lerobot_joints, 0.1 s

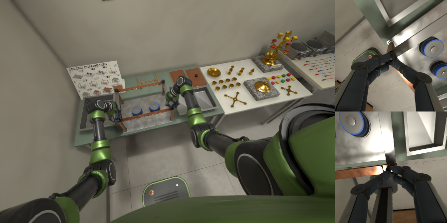R joints 4 26 68 39 -94 91, 627 -189 218, 0 -1 -100, -3 -100 1, 4, tips 0 -11 146, 12 10 146, -12 10 147. L joints 4 18 81 28 -71 134, 625 208 219, -2 0 -100, 77 -64 -2, 5, tips 0 11 146, 12 -10 147, -12 -11 147. Torso joints 835. Base. Camera 101 -17 1026, 51 -13 -85, -25 -97 0
{"right_j1.pos": 3.8, "right_j2.pos": 26.0, "right_j3.pos": 68.1, "right_j4.pos": 39.4, "right_j5.pos": -94.3, "right_j6.pos": 90.7, "right_grip.pos": 3, "right_thumb_x.pos": 0.0, "right_thumb_y.pos": -10.9, "right_thumb_z.pos": 145.8, "right_index_x.pos": 11.5, "right_index_y.pos": 10.3, "right_index_z.pos": 146.5, "right_middle_x.pos": -11.5, "right_middle_y.pos": 10.3, "right_middle_z.pos": 146.5, "left_j1.pos": 3.6, "left_j2.pos": 17.5, "left_j3.pos": 81.2, "left_j4.pos": 27.7, "left_j5.pos": -70.6, "left_j6.pos": 134.0, "left_grip.pos": 4, "left_thumb_x.pos": 0.0, "left_thumb_y.pos": 11.2, "left_thumb_z.pos": 145.6, "left_index_x.pos": 11.5, "left_index_y.pos": -10.2, "left_index_z.pos": 146.6, "left_middle_x.pos": -11.5, "left_middle_y.pos": -10.8, "left_middle_z.pos": 146.7, "t1.pos": 834.5, "forward.pos": 0.0, "left.pos": 0.0, "turn_left.pos": 0.0}

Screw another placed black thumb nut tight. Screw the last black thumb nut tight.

{"right_j1.pos": 3.2, "right_j2.pos": 31.8, "right_j3.pos": 58.0, "right_j4.pos": 36.7, "right_j5.pos": -106.8, "right_j6.pos": 67.8, "right_grip.pos": 3, "right_thumb_x.pos": 0.0, "right_thumb_y.pos": -11.2, "right_thumb_z.pos": 145.4, "right_index_x.pos": 11.5, "right_index_y.pos": 10.0, "right_index_z.pos": 147.0, "right_middle_x.pos": -11.5, "right_middle_y.pos": 9.6, "right_middle_z.pos": 147.0, "left_j1.pos": 0.7, "left_j2.pos": 14.9, "left_j3.pos": 83.9, "left_j4.pos": 12.2, "left_j5.pos": -60.5, "left_j6.pos": 161.5, "left_grip.pos": 4, "left_thumb_x.pos": 0.0, "left_thumb_y.pos": 11.4, "left_thumb_z.pos": 145.5, "left_index_x.pos": 11.5, "left_index_y.pos": -11.0, "left_index_z.pos": 147.3, "left_middle_x.pos": -11.5, "left_middle_y.pos": -10.8, "left_middle_z.pos": 146.8, "t1.pos": 834.5, "forward.pos": 0.0, "left.pos": 0.0, "turn_left.pos": 0.0}
